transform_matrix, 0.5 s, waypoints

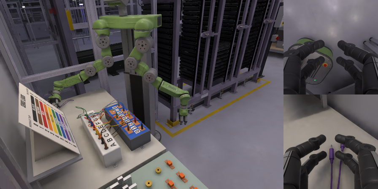R 579 -387 880, 77 48 -43, 53 -85 0, 16, tips 19 -16 147, 18 16 147, -18 16 147, -18 -16 147. L 3 490 670, 0 1 -100, 89 47 0, 24, tips 18 20 146, 18 -20 147, -18 -20 147, -18 20 147. Base. Camera 1123 811 1586, -74 -47 -49, -51 86 -6
right matrix: 0.361 0.529 0.768 0.579 0.226 -0.849 0.478 -0.387 0.905 0.001 -0.426 0.880; gripper: 0.016; thumb: 0.019 -0.016 0.147; index: 0.018 0.016 0.147; middle: -0.018 0.016 0.147; ring: -0.018 -0.016 0.147
left matrix: -0.465 0.885 -0.001 0.003 0.885 0.465 0.008 0.490 0.007 0.003 -1.000 0.670; gripper: 0.024; thumb: 0.018 0.020 0.146; index: 0.018 -0.020 0.147; middle: -0.018 -0.020 0.147; ring: -0.018 0.020 0.147
base: 0.000 0.000 0.000

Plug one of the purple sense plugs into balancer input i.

right matrix: 0.360 0.531 0.767 0.579 0.225 -0.848 0.480 -0.388 0.905 0.000 -0.425 0.864
left matrix: -0.465 0.885 -0.003 0.004 0.885 0.465 0.008 0.489 0.008 0.001 -1.000 0.670; gripper: 0.023; ring: -0.018 0.019 0.147
